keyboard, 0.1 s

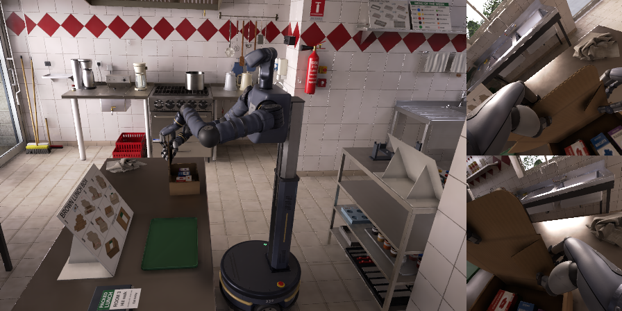R -333 723 1718, 11 56 -82, -99 0 -13, 10, tips 16 37 122, 21 60 124, 4 65 124, -13 61 122, -28 63 109. L -324 622 1618, 0 100 0, 99 0 13, 0, tips 15 -39 124, 19 -51 125, 3 -51 125, -13 -50 121, -29 -49 110. Base. Camera 1740, 1 38 93, 100 -3 0

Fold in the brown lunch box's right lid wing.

R> x10 thumb 0 1 0 index 0 -3 0 middle 0 -1 0 ring 1 -2 0
